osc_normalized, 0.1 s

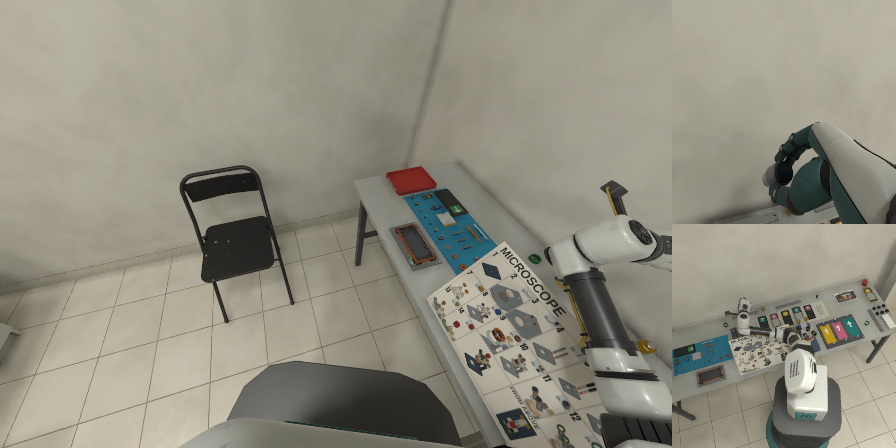R 440 -639 346, 40 -50 -77, -23 -86 45, 26, tips 14 26 124, 24 66 126, 6 67 126, -10 42 58, -21 41 53. Base. Camera 69 -2 783, 65 7 -76, 10 -99 -1

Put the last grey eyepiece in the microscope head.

[0.000, 0.000, 0.000, 0.000, 0.000, 0.000, 0.78, 0.000, 0.000, 0.000, 0.000, 0.000, 0.000, 0.000, 0.000, 0.000, 0.000, 0.000, 0.000, 0.000, 0.000, 0.000, -0.135, 0.122, -0.075]
